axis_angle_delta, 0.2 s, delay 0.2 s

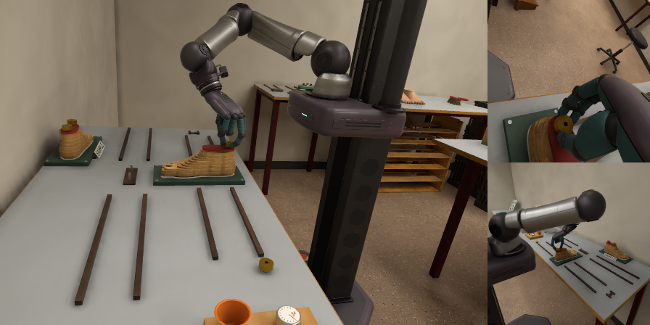R 371 99 105, 0 0 -100, -73 68 0, 16, tips 12 32 124, 25 63 125, 5 62 125, -10 42 56, -22 42 51. Base. Camera 560 948 378, -25 -90 -35, -97 23 10

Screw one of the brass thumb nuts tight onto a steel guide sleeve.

position: 0.1 0.0 0.1; rotation: 0.01 -0.06 -1.00 7.4; gripper: 0.1; thumb: 1.3 2.8 -1.1; index: -0.4 -1.5 -0.6; middle: 0.0 -1.4 -0.6; ring: -0.1 0.1 -0.1; little: 0.0 0.0 0.0
